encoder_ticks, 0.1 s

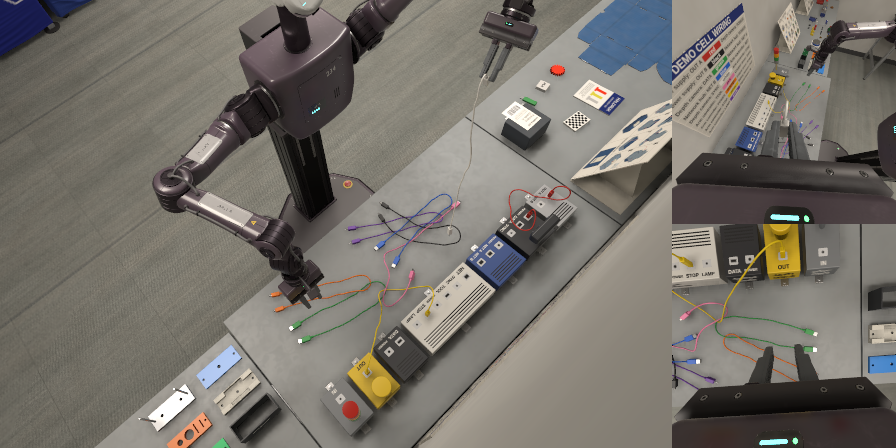R joints 124 71 -127 99 -71 3 -64, 516 -411 213, 25 0 -97, 0 -100 0, 30. L joints 150 38 -121 66 -71 72 -117, 541 179 628, 18 -71 -68, -97 -24 -1, 12. Torso joints 760. Base. Camera 946 -539 1438, -40 24 -88, 67 74 -10
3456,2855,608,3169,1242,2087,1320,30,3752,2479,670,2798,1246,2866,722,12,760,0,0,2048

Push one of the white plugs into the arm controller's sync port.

3456,2855,608,3169,1242,2087,1320,30,3759,2469,694,2709,1266,2927,752,0,760,0,0,2048
